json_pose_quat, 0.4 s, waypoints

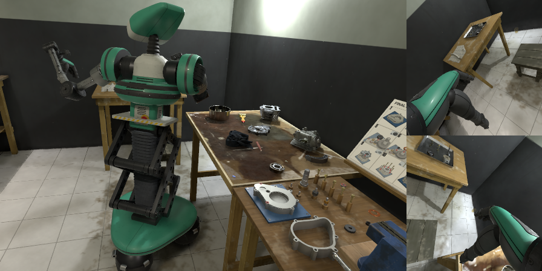R 594 50 195, 0 0 -100, 100 -1 0, 96, tips 15 -11 123, 21 104 125, 4 105 125, -12 105 122, -28 103 103. L 242 677 227, 0 0 -100, -100 0 0, 96, tips 15 12 123, 21 -106 124, 4 -106 125, -13 -107 122, -28 -104 102. Base. Camera -1135 -585 581, 89 22 -39, 27 -96 6
{"right": {"position": [0.594, 0.050, 0.195], "rotation": [0.000, -0.711, -0.704, -0.001], "gripper": 0.096, "thumb": [0.015, -0.011, 0.123], "index": [0.021, 0.104, 0.125], "middle": [0.004, 0.105, 0.125], "ring": [-0.012, 0.105, 0.122], "little": [-0.028, 0.103, 0.103]}, "left": {"position": [0.242, 0.677, 0.227], "rotation": [0.000, -0.707, 0.707, -0.001], "gripper": 0.096, "thumb": [0.015, 0.012, 0.123], "index": [0.021, -0.106, 0.124], "middle": [0.004, -0.106, 0.125], "ring": [-0.013, -0.107, 0.122], "little": [-0.028, -0.104, 0.102]}, "base": [0.000, 0.000, 0.000]}

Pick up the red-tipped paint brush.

{"right": {"position": [0.601, -0.030, 0.178], "rotation": [-0.005, -0.785, -0.620, -0.002], "gripper": 0.062, "thumb": [0.015, 0.010, 0.124], "index": [0.021, 0.084, 0.126], "middle": [0.004, 0.084, 0.125], "ring": [-0.012, 0.084, 0.122], "little": [-0.027, 0.092, 0.109]}}
